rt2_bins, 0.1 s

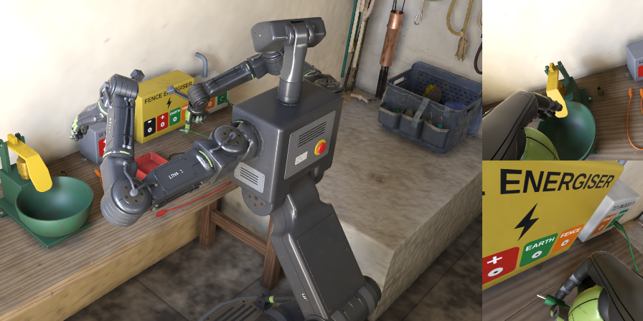R 579 -170 43, 15 16 -97, 53 -85 -6, 0, tips 15 36 124, 16 56 125, 7 45 63, -10 42 56, -22 42 51. L 352 371 323, 5 -17 -98, -94 -34 1, 96, tips 15 12 123, 21 -106 124, 4 -106 125, -13 -107 122, -28 -104 102. Base. Camera -812 1178 1181, 54 -64 -55, -73 -67 8

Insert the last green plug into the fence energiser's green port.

0 127 127 130 131 130 110 255 128 128 128 128 128 128 128 128 128 128 128 128 128 128 128 128 128 128 128 128 128 0 128 128 128 128 128 128 128 128 128 128 128 128 128 128 128 128 128 128
